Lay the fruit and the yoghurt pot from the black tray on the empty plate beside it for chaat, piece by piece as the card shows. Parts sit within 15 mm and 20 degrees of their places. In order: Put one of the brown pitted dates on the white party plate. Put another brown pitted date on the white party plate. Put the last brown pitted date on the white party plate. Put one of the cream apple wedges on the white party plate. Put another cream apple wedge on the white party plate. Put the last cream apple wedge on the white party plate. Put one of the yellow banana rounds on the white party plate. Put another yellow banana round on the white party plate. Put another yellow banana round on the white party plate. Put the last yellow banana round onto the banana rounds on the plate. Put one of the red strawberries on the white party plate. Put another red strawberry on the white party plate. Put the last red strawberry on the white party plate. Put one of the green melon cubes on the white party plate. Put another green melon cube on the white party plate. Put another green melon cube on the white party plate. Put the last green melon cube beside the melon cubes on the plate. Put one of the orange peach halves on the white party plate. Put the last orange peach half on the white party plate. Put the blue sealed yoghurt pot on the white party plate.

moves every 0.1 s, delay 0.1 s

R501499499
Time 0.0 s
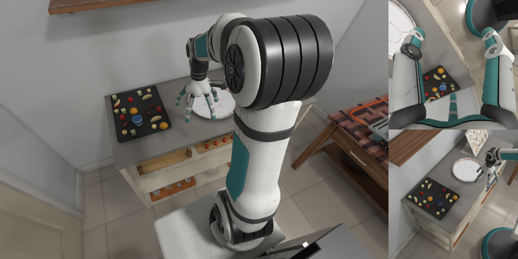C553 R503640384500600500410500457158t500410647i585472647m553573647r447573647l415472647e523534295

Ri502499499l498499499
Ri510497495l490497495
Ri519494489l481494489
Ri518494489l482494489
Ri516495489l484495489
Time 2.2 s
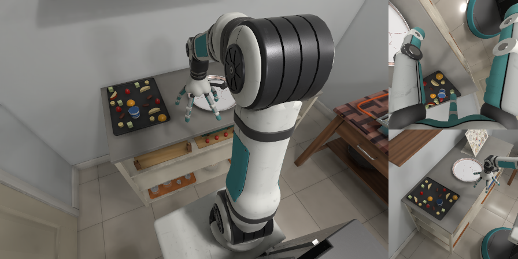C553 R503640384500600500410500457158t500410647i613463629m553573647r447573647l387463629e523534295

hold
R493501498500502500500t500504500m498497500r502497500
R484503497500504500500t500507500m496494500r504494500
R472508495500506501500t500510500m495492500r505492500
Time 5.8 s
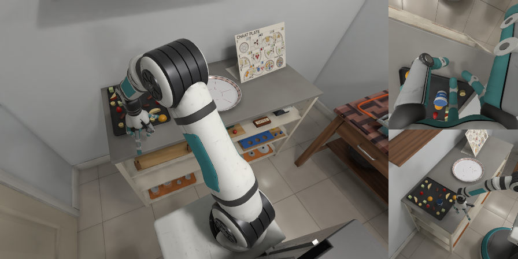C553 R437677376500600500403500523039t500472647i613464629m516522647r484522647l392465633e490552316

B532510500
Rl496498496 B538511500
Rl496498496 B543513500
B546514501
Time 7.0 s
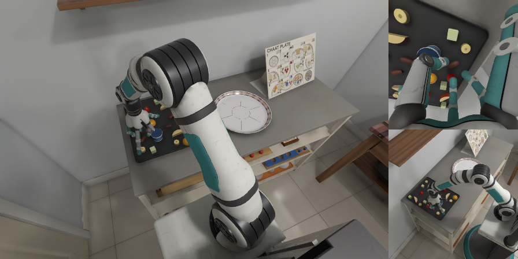C553 R438678375500600500403500523039t500472647i613464629m516522647r484522647l389464631e492552314

B510503500
Rl498499498
hold
hold
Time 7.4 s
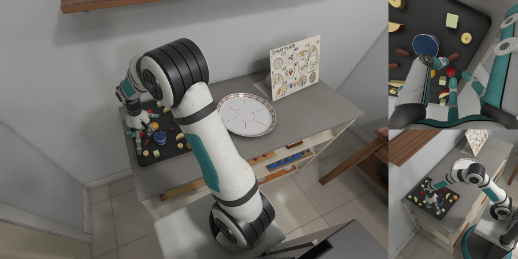C553 R438678375500600500403500523039t500472647i613464629m516522647r484522647l388464630e492551314

hold
hold
hold
Rl501500500
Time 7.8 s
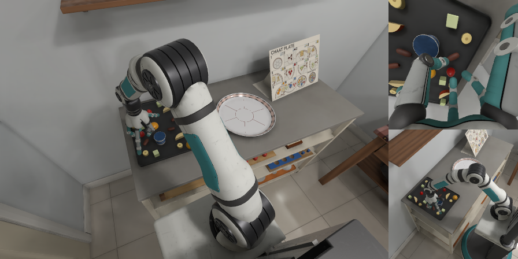C553 R437678375500600500403500523039t500472647i613464629m516522647r484522647l387463629e491552315

hold
hold
R500510500500505500500t500504500m497497500r502497500
R499523501500509500500t500505500m497496500r503496500
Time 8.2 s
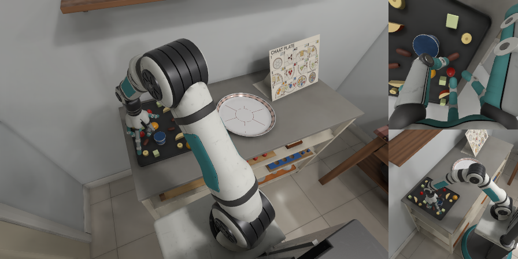C553 R437678375500600500403500523039t500472647i613464629m516522647r484522647l391464632e491552315

R498534501500508500500t500505500m496495500r503495500
R499538501500506500500t500505500m496495500r503495500
R500530500t500505500m496495500r504495500
R501518499t500505500m496495500r504495500
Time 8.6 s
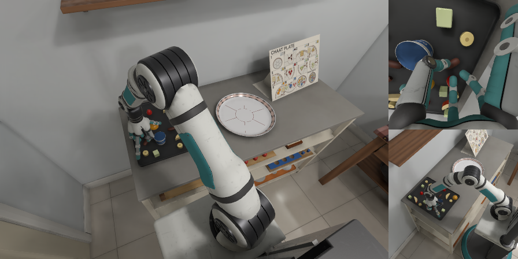C553 R436692376500600500406501534027t500478647i613464629m513517647r487517647l392465633e486559320

R502508499t500505500m496495500r504495500
Rt500501499m496495499
Rt500504498m498497498r502497498l496499496
Rt500508496i496501503m496495496r504494496l498500498
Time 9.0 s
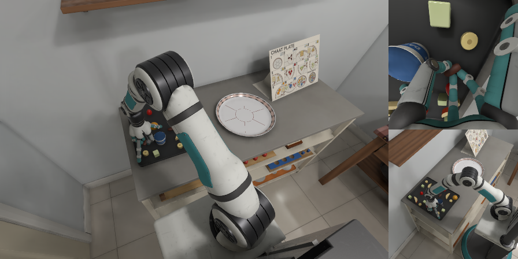C553 R436696376500600500406500535018t500481648i613464629m509513648r490514648l392465633e484561322

Rt500512494i494502505m495493495r505492494l501501501
Rt500512494i494502505m495493495l504501503
Ri494502505m495492495r505491495l504501503
Ri494502505l504501503
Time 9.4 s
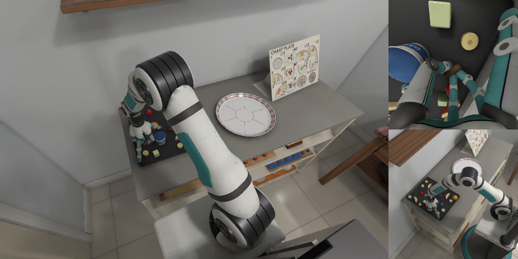C553 R436697376500600500406500535015t500483646i608465633m508512646r491513646l395466636e484562322

R501499499i494502504
R501494499i494502504m496492495
R502486499i493502504m496492496l500500499
R502476500i493502504r504491495
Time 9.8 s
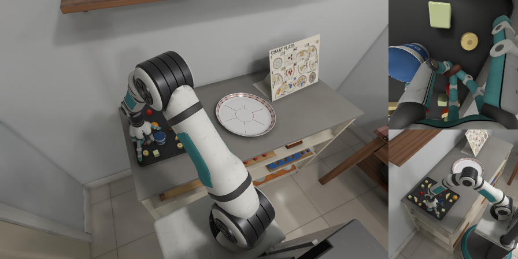C553 R436696376500600500406500535015t500483646i601468639m508512646r491513647l401468640e484561322

R503469501t500511494i493502504
R514468504500497500500i494502503
R527472507500493500500i495502503
R541482511500491500500
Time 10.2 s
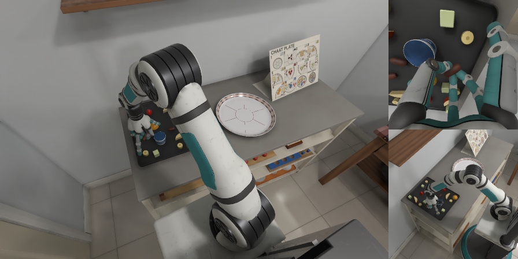C553 R439684377500600500406500533015t500483646i593470643m508512647r491512647l405469643e490555318

R549492515500490500500
R552497516500489500500
R553499516500488500500
R553499515500487499500
